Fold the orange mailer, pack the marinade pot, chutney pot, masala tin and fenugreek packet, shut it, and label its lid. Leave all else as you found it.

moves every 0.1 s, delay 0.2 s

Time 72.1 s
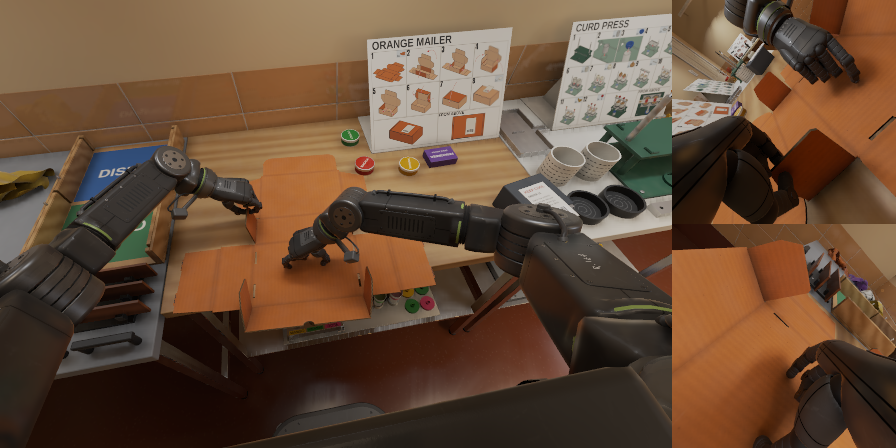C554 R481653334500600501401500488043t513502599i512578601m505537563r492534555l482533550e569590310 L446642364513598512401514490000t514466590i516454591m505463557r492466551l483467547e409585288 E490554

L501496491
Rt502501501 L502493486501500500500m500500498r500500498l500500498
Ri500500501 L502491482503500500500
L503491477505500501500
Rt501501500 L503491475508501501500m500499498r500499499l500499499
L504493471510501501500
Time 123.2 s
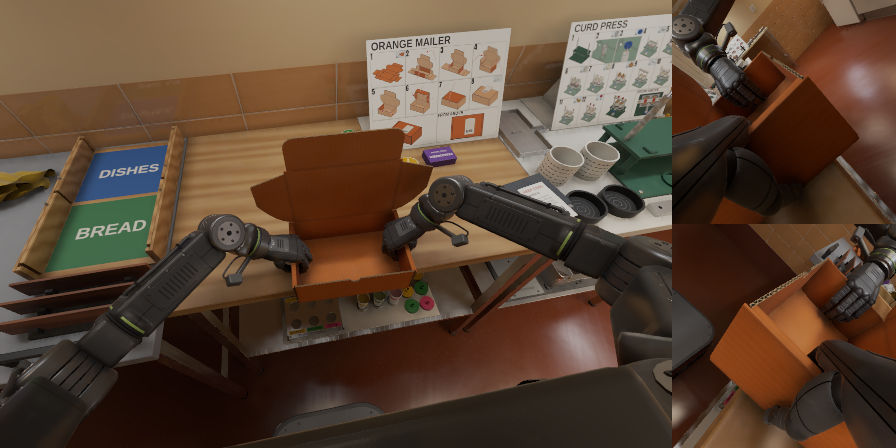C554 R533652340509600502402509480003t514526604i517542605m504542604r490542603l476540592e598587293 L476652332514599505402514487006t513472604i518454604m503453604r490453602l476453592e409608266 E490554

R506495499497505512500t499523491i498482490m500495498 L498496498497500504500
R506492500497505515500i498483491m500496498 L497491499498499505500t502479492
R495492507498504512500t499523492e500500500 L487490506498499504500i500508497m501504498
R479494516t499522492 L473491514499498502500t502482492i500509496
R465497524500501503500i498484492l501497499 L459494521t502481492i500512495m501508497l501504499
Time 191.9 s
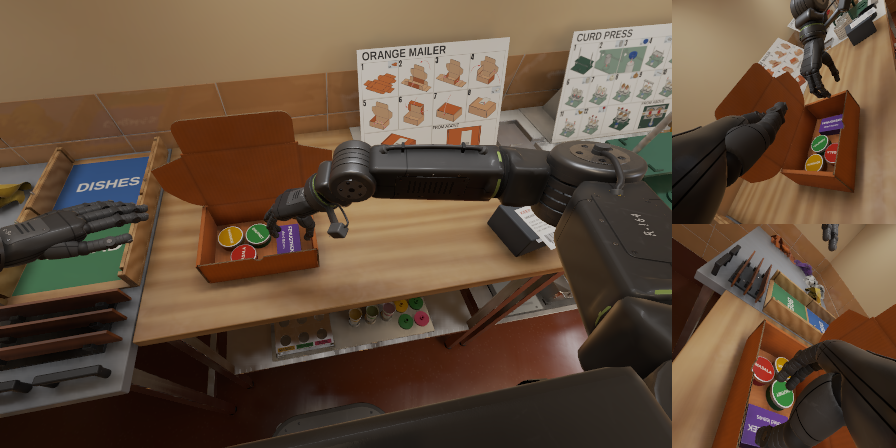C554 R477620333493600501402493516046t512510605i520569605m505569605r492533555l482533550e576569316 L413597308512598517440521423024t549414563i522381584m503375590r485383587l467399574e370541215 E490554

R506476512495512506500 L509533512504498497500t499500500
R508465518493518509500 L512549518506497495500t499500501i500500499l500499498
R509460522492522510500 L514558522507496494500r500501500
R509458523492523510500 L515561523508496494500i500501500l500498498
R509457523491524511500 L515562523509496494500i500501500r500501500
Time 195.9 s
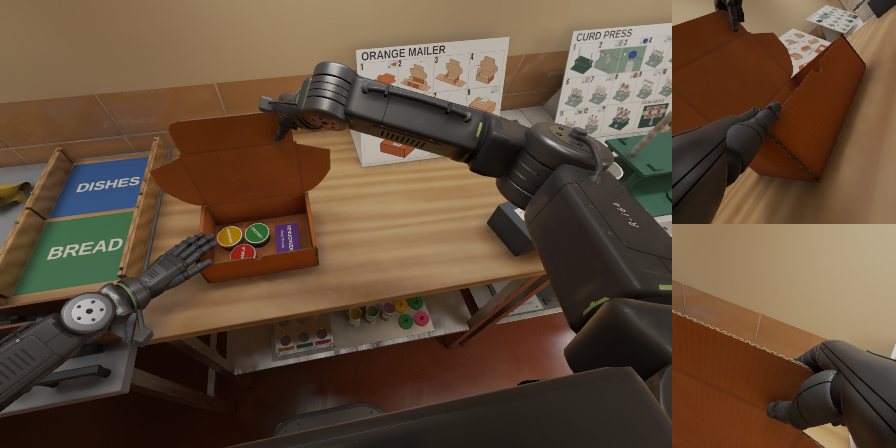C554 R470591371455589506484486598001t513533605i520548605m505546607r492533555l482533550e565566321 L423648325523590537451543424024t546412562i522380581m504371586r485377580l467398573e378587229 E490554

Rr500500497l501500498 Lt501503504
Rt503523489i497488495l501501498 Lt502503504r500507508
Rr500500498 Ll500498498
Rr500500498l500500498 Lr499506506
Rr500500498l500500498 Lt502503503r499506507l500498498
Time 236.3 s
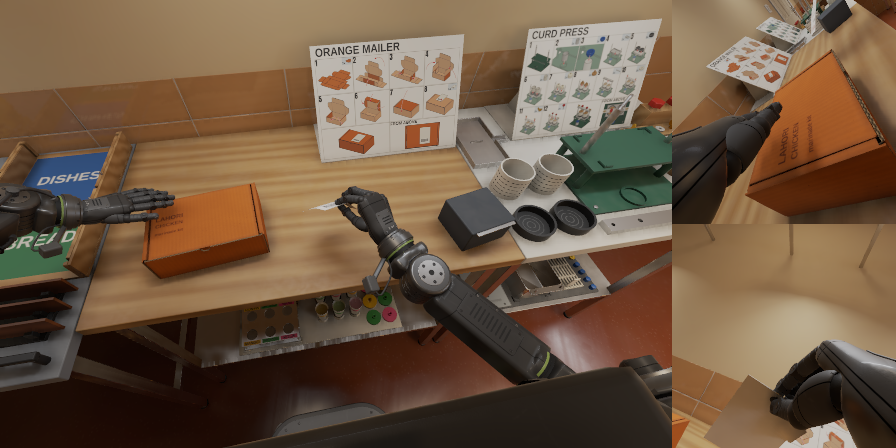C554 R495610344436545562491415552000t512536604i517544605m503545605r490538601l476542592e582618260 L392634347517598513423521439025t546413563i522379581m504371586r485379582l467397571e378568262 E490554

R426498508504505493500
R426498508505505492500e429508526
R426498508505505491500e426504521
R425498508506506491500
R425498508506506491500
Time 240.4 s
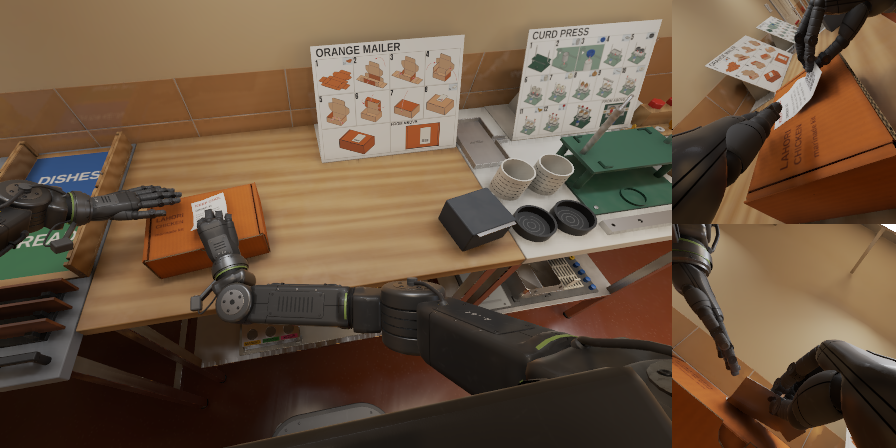C554 R431626345464547580480412543000t513536604i520543605m503545605r490538601l476542592e526609290 L395635349517598513423521439025t546413563i522379581m504371586r485379582l467397571e380569264 E490554

R501507496 L517502502
R502507496 L515501501
hold
Rt502515494m500492496
hold
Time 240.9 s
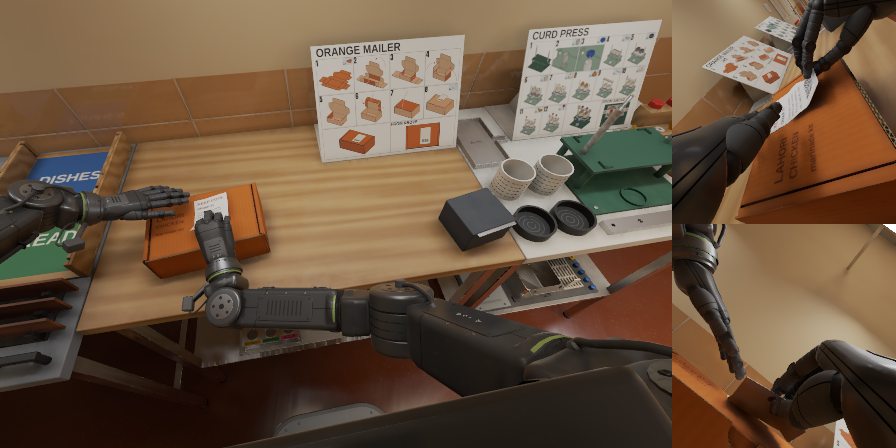C554 R431628345469547582483412544000t513536604i520543605m503545605r490538601l476542592e523609288 L400636350517598513423521439025t546413563i522379581m504371586r485379582l467397571e380569265 E490554

L502499499
hold
hold
hold
R502499499
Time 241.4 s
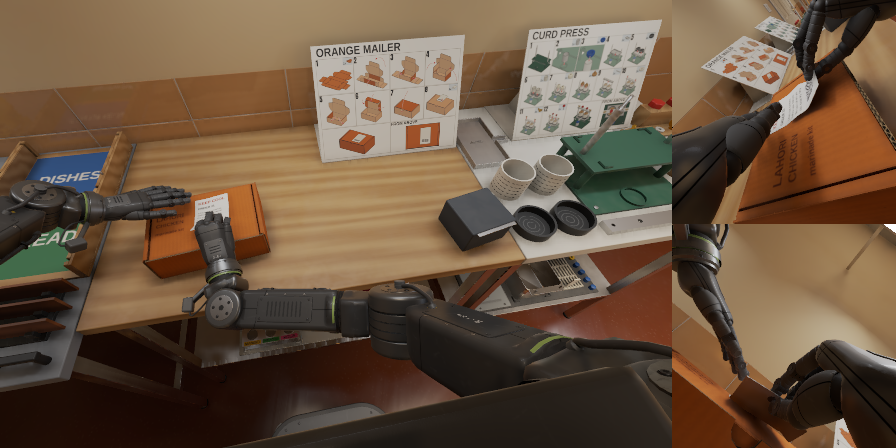C554 R431628345469547582483412544000t513535604i520543605m502544605r490538601l476542592e523609288 L400636350517598513423521439025t546413563i522379581m504371586r485379582l467397571e380569265 E490554

L502499499
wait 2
L516502502
Rt501516493i497489494m502493495 L529506505
L534511506
L529515504
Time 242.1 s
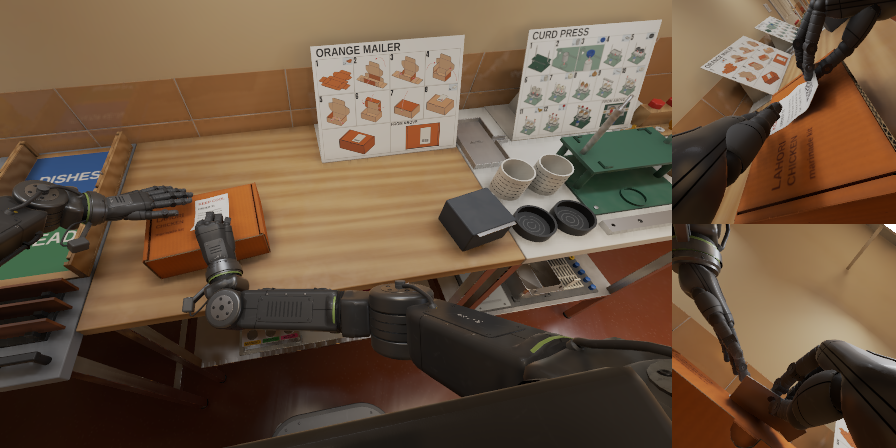C554 R432628345469547582483412544000t513535604i520543605m503544605r490538601l476542592e523609288 L403637351517598513423521439025t546413563i522379581m504371586r485379582l467397571e381570265 E490554

L520518502
Rm500494497 L513518500
L507514499
L504508499
Li500501500
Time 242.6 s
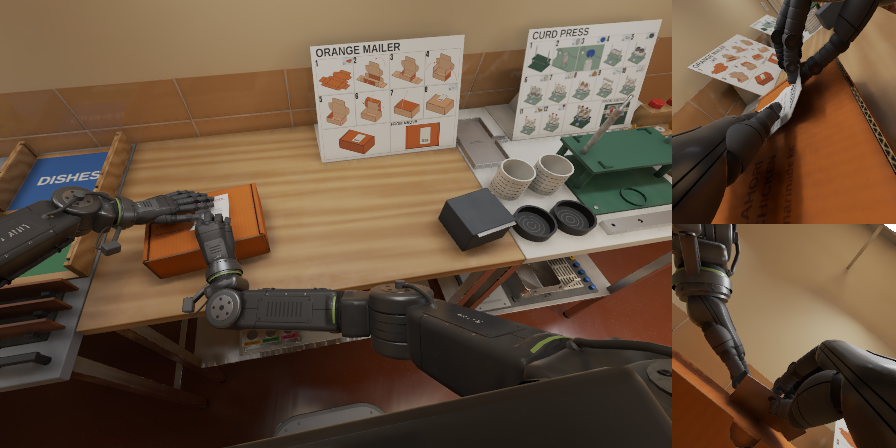C554 R431628345469547582483412544000t513536604i519543605m504544604r490538601l476542592e523609288 L411643352517598513424521439026t546413563i522379581m504369584r485378582l467397571e383573268 E490554

Lt499499500
Li501501501m500503504
L502502499499501502500t500500499i501501501m500504505
Rt501512495i498490496m500496498 Li501500500
Rt500504499i499497499m500499500 Lt501500500i501501500m500503504
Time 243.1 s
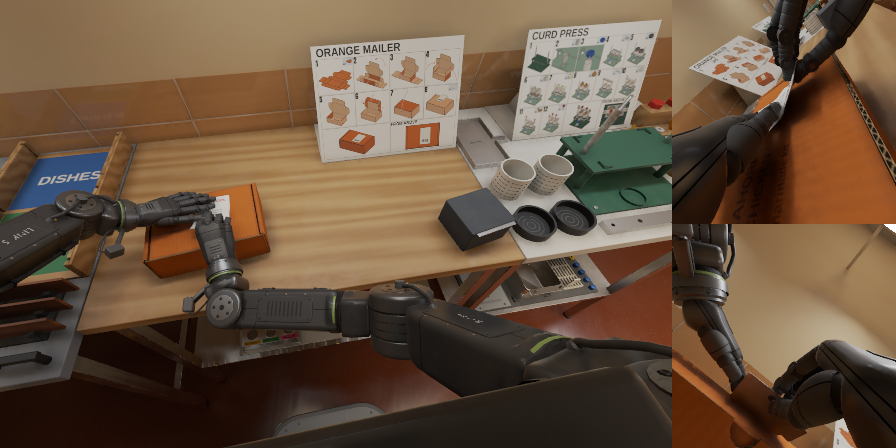C554 R431628345469547582483412544000t513536604i519544605m504543604r490538601l476542592e523609288 L411643352518597514424523439026t546412562i522379581m504369583r485378581l467397571e384574268 E490554

Rt500499500i500501500m500501500r500501500l500501500 Li501500499m500504504
Rt500499500m500501500r500502500l500502500 Li501501500m500503504
Rt500498500i500502500m500502500r500503500l500503500 Li501500499
Rt500498500i500502500m500503500r500503500l500503500 Li501501500m500506506r500501502
Rt499494500i500505500m500506500r500507500l500505500 Li501500498
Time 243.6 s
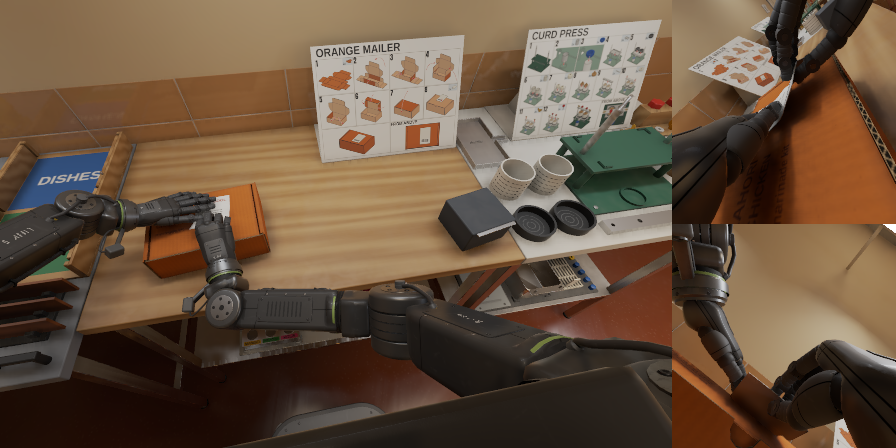C554 R431628345469547582483412544000t513534604i519546605m504545604r490540601l476544592e523609288 L411643353518597514424523440026t547412562i522379581m504369583r485378581l467397571e384574268 E490554

Rt499493500i499505500r500510501l500510500 Li501500498r500501501
Rt499493500r500509501 Li502499496
Rt499494500i499502500m499502501 Li502498495
Rt498496500 Li501498495
Li499501501
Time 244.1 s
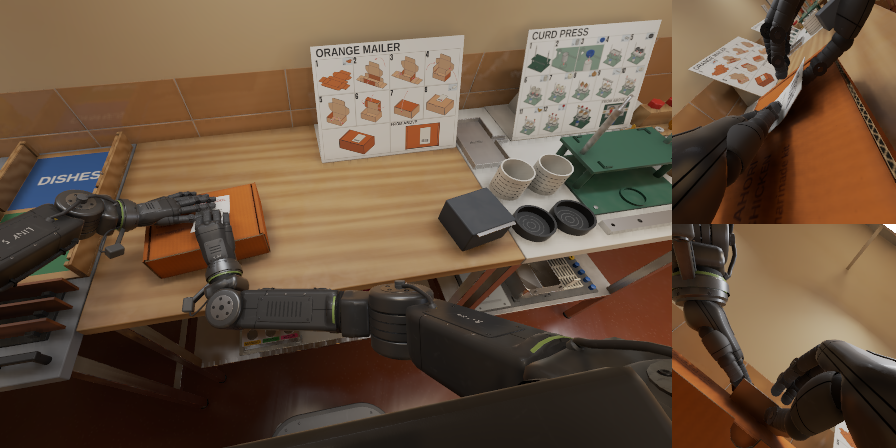C554 R431628345469547582483412544013t514526604i518551605m504551605r490551602l476554592e522609288 L411643353518597515423523440026t547412562i524379579m504370584r485378582l467397571e384574268 E490554

Lm500506506
Rt498500500
Rt498501500r500501500 Li499502503m500506507r501501499
Lr501501499
Rt498502500 Li500501502r501501499
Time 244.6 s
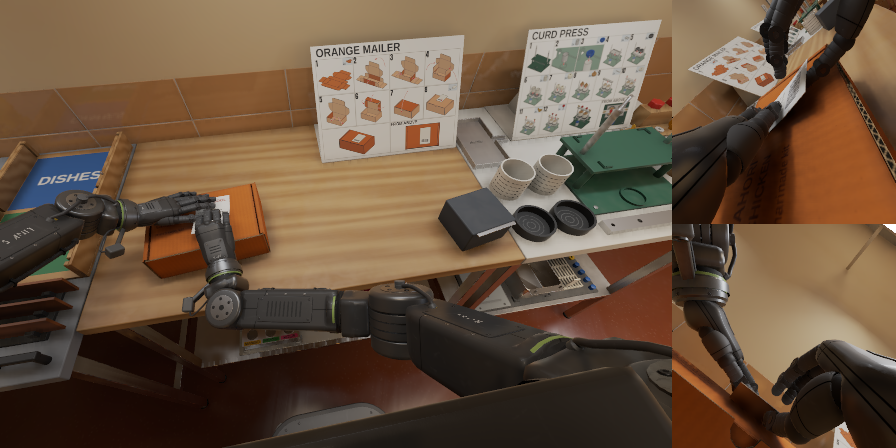C554 R431628345469547582483412544015t513524604i518552605m503552605r490552602l476555592e522609288 L411643353517597515423523440025t547412562i523380580m503370584r485378582l467397571e383574268 E490554

Li500500501m500507507r500500498
R502499497t500501500 Li500501501m500507507r500499497
R502500494t501501500 Li500500501m500507508r500498496
R503500492 Lm500507508r500498495
R503500491 Lr500497494
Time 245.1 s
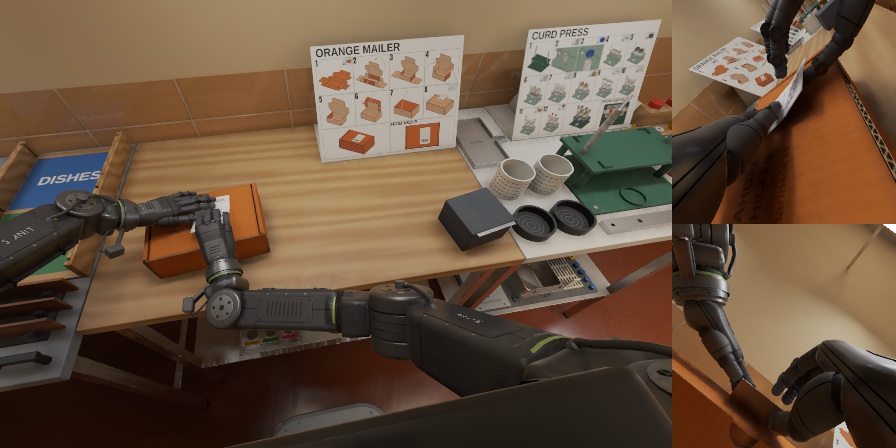C554 R432628344469547582483412544013t512526604i518552605m503552605r490553602l476555592e523609288 L411643353518597515423523440025t547412562i523379581m503370584r485378582l467397571e383574268 E490554

R504500491 Li500501500r500499497
R504500490 Lr500501502
R506500483 Lm500508509r500503505
R508500476 Li500501500r500502503
R508499478 Li500499499m501508508
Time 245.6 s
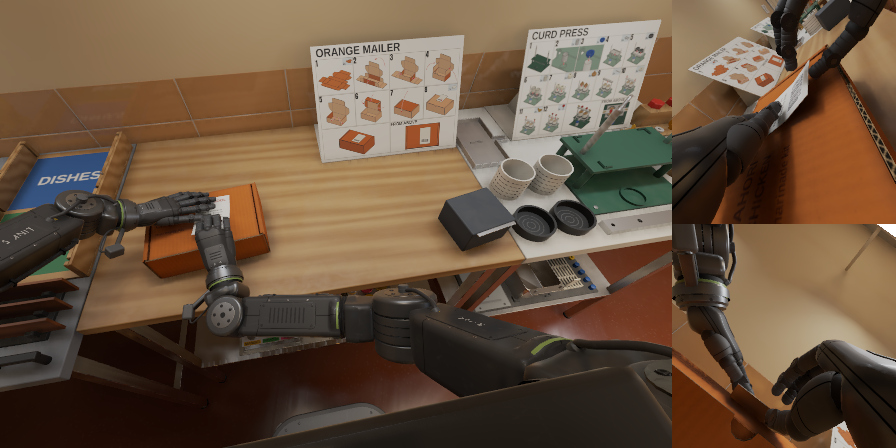C554 R433629341469547582483412544013t512526604i518552605m503552605r490553602l476555592e524611287 L411643353518597514423523440025t547412562i522380582m503370585r485377580l467397571e383574268 E490554

Lm501507507
R503499494
Li500500499m501509508
Li500499498m501509509r500501501
Li500500499
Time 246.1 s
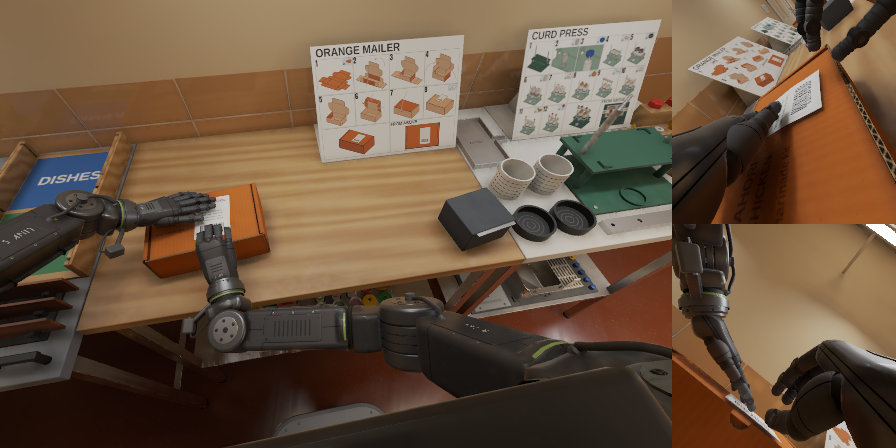C554 R434628335469547582483412544013t512526604i518552605m503552605r490553602l476555592e527613285 L411643353518597514423523440025t547412562i522379582m503371584r485378581l467397571e383574268 E490554

R502499496 L500502498m501509509
R508496481 L497501495r500501501
R516493465500498500500e522515485 L495500491m501509510r500501502
R527491465499493499500e541521481 L496499483m501510510
R537491474498489498500e556518487 L500500476r500500501
R543492487497485498500 L504500471i501499497
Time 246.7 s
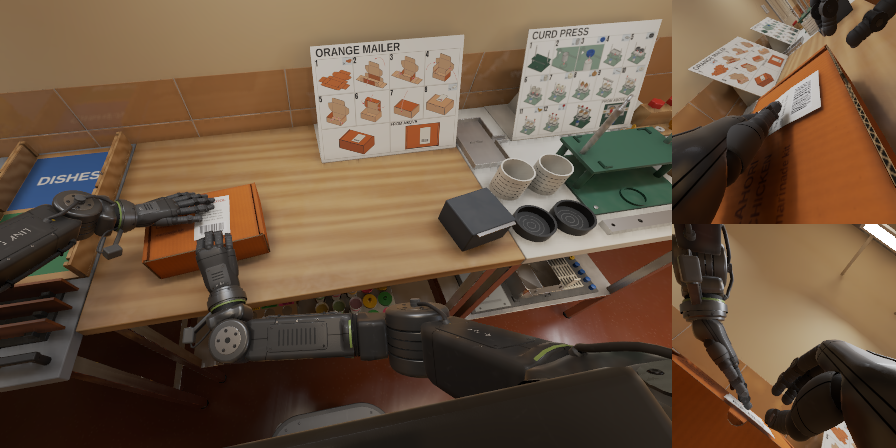C554 R437627328467548581482412544013t512526604i518552605m503552605r490553602l476555592e532616281 L410643351517597514423523440024t547412562i522380582m503371586r485379582l467397571e382573266 E490554

R547493495497482498500 L506502469r500500499
R548493498496481498500 L508502468i500499498m502507507r500499498
R548493499496481498500 L508503468i500499498m503507507
R547493499496481498500 L508503467i501499498m504507507r500498497
R545494499496482498500 L509502468i501498497m505507507
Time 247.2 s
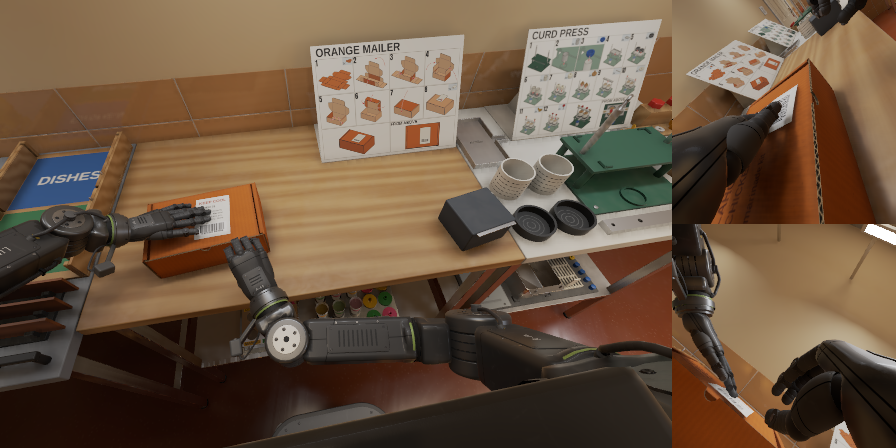C554 R453625324452553570469415543013t512526604i518552605m503552605r490553602l476555592e558617283 L412642340517597514424522439023t547412562i522381583m501372587r485380584l467397571e377570257 E490554

R537495499497485498500 L514502475i500500499m504506506r500498498
R527496499498489498500 L520502484m504506506
R516498500499493499500 L524502495i500500499r500498497
L524501505i501497496m504505505r500498497
R504500500 L517501517
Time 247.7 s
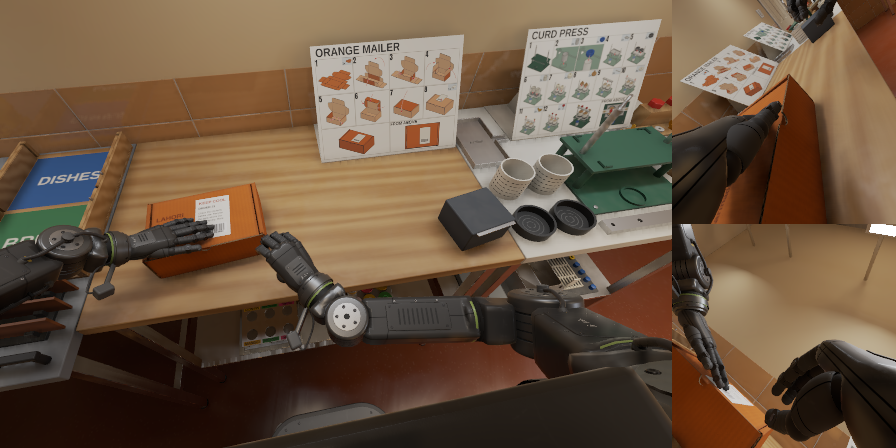C554 R466623324442557558459418540013t512526604i518552605m503552605r490553602l476555592e577609287 L416643333517598514424522439023t547412562i522382585m504373587r485378582l467397571e374568252 E490554

L508501526i501497495m502504504r500498498
L499501534
L494501538i500500499m500504503
L491500540m499503503r500499498
L491500539i500499499m497503504
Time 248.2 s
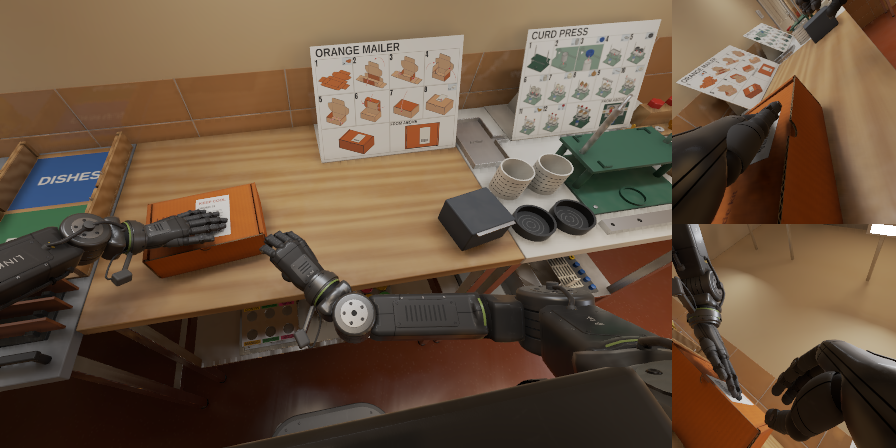C554 R467624324441557557459418539013t512526604i518552605m503552605r490553602l476555592e578609288 L419643342518597514423522440023t547412562i522381584m510373587r485377581l467397571e378571261 E490554

L493500529i499498497m496504504r500501500
Li499498497m495504504r500501501
R501499499 Li499498497m494504504
hold
Lm494503504
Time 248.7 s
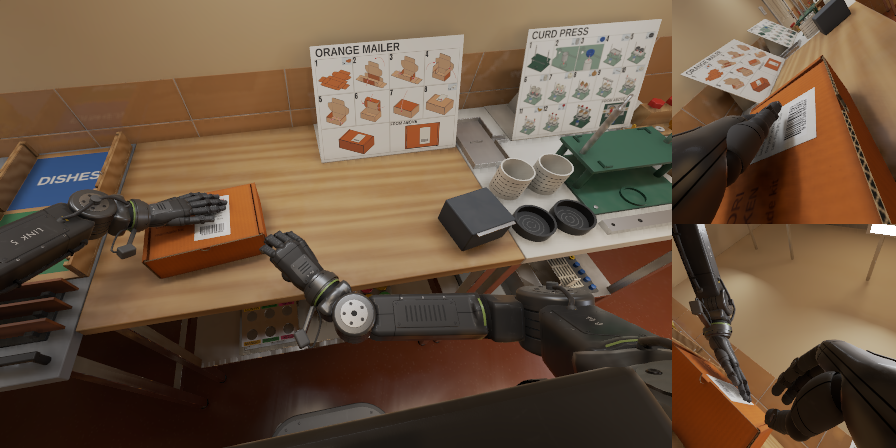C554 R467624324441557557459418539013t512526604i518552605m503552605r490553602l476555592e578609287 L417643352518598514423522440024t547412562i522381583m508372586r485378581l467397571e383573268 E490554

Li500498496m493504504
Li500498496m493504505
Li500498496m494504504
R500500500 Li500498495
Li501497496
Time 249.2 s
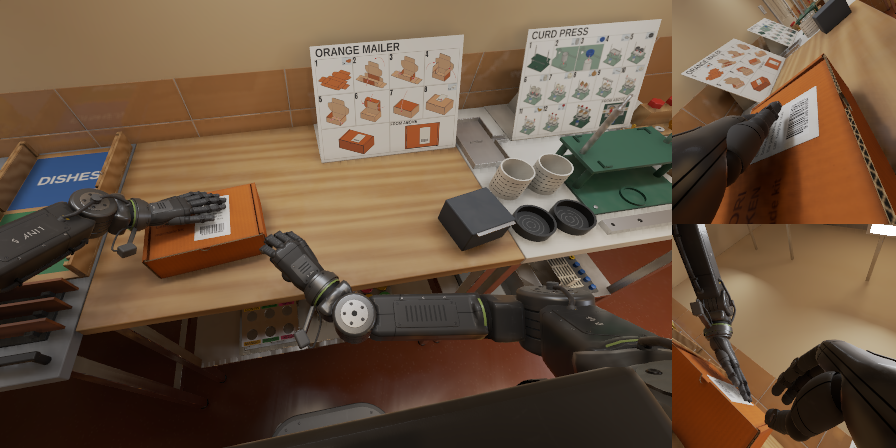C554 R467623324441557557459418539013t512526604i518552605m503552605r490553602l476555592e578609287 L417643352517598514423522440024t547412562i522380583m503371586r485378581l467397571e383573268 E490554

Li501499499
R500500500 Li500501501
Li500502502m498504505
Li500501501
Lm499504505
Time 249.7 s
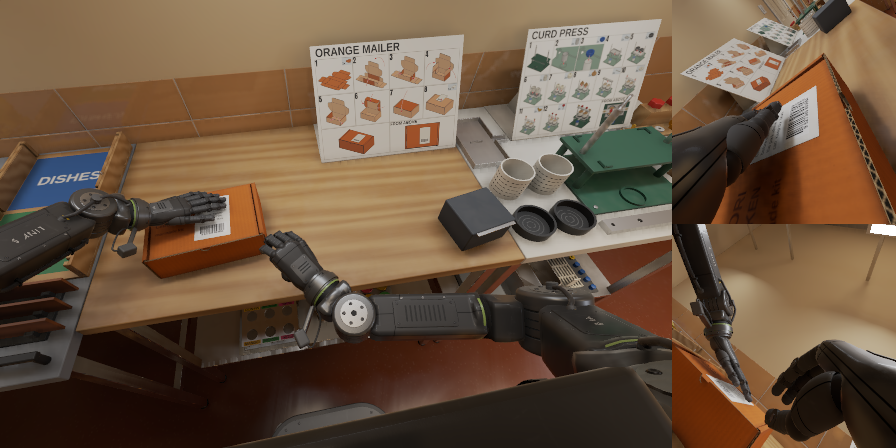C554 R467624324441557557459418539013t512526604i518552605m503552605r490553602l476555592e578609287 L417643352517598514423522440025t547412562i522379581m502371585r485378581l467397571e383573268 E490554

Lm499505505
R503500499t500494500i500506500m500506500r500506500l501506500 L496493496m499506506
R507500500t500489500i500512500m500512500r500510500l500511500 L488478488499499500500m499506506
R510499499t500484500i500516500m500516500r500515500l500511500 L478470476499497499500m499503503
R513499499l500509499 L468471463500495498500m501500499
R514499498l500506499e512493501 L463479454500493496500m502496496
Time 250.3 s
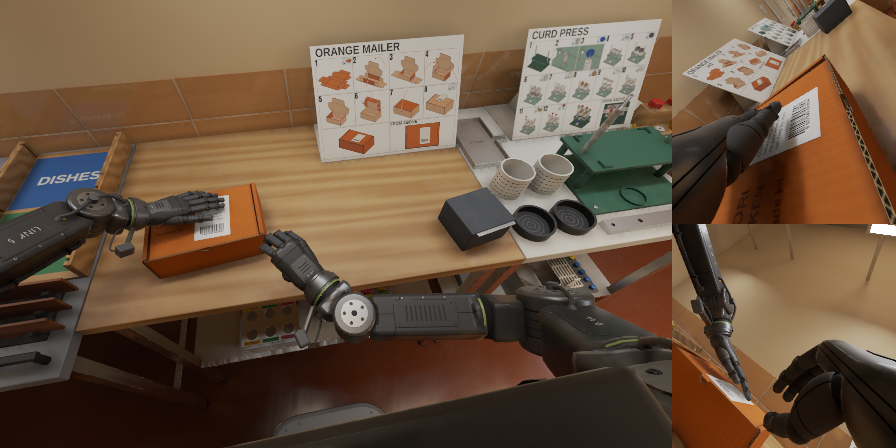C554 R467624324441557557459418540029t512519604i518560605m503560605r490560602l477563592e579608287 L415640350517598513423522440023t547412562i523379581m501376590r485378581l467397571e380570264 E490554

R514499499 L459485449500492496500m502496496
R514500500 L458488447500491495500
R514500501 L457489447500491495500
R515500500 L457489446500491495500
R515500500 L457489446500492495500
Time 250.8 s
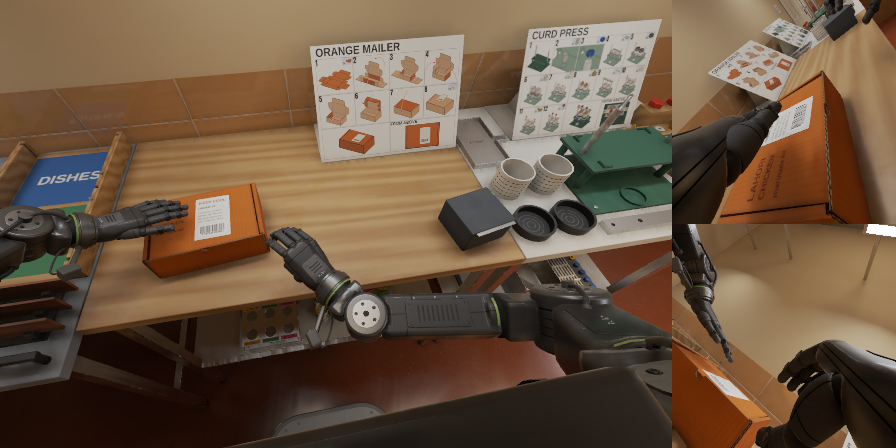C554 R472623324441557557459418539047t512509604i518569605m503569605r490569602l476570591e584606287 L401632334520597516430525433025t547412562i523379581m503371586r485378581l467397571e371564244 E490554

R513499499 L457489446500492495500
L457489447500491495500
L464490455500493496500
L477493470500495497500
hold
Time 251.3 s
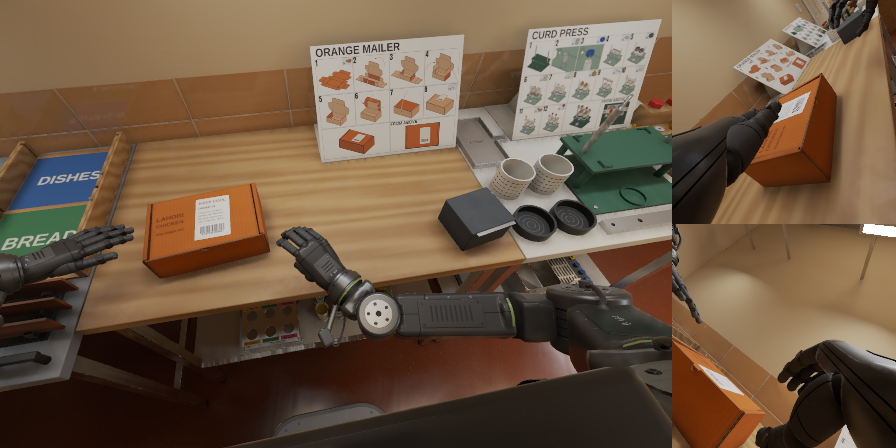C554 R477623324441557557459418539047t512509604i518569605m503569605r490569602l476570591e587604286 L384628314524595519441530425025t547412562i523379581m504371586r485378581l467397571e369556226 E490554

hold
hold
R501500500
hold
hold
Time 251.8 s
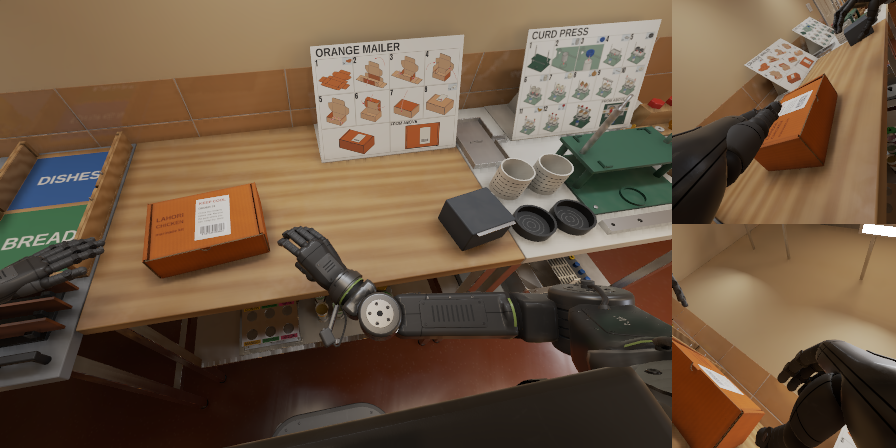C554 R477624324441557557459418540047t512509604i518569605m503569605r490569602l476570591e587604286 L380627309526595520444531423025t547412562i523379581m504371586r485378581l467397571e369554223 E490554

hold
hold
hold
hold
L501499499
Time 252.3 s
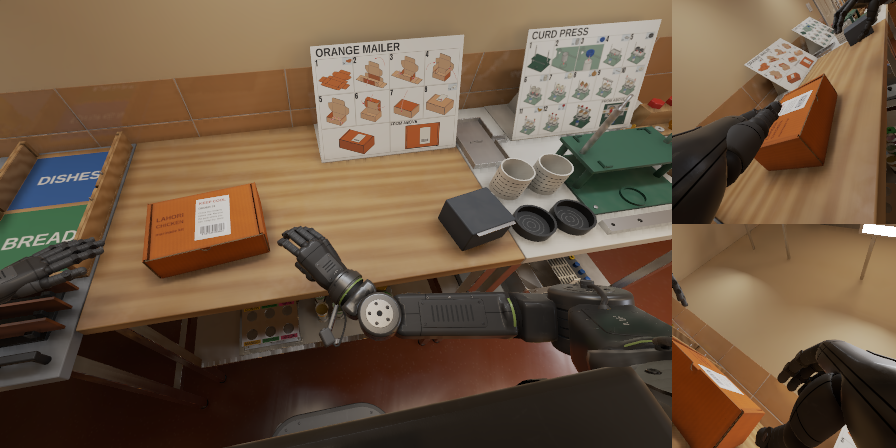C554 R477624324441557557459418540047t512509604i518569605m503569605r490569602l476570591e587604286 L380627309526595519444531423025t547412562i523379581m504371586r485378581l467397571e369554223 E490554

hold
hold
hold
hold
hold
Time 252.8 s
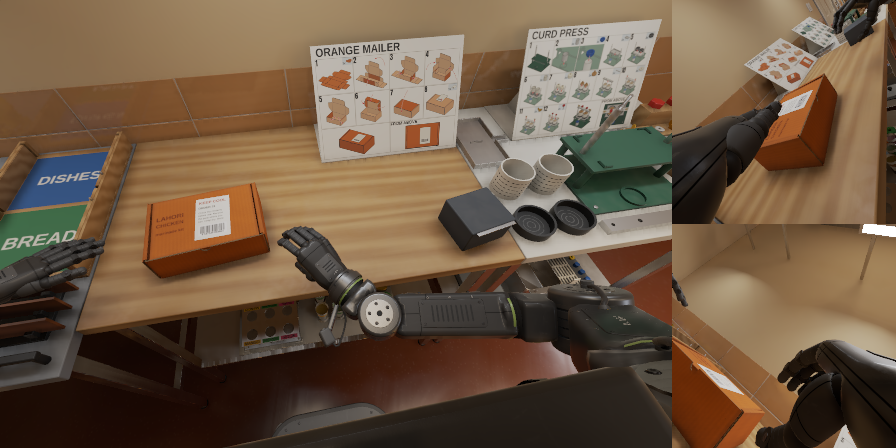C554 R477624324441557557459418540047t512509604i518569605m503569605r490569602l476570591e587604286 L380627309526595519444531423025t547412562i523379581m504371586r485378581l467397571e369554223 E490554

done
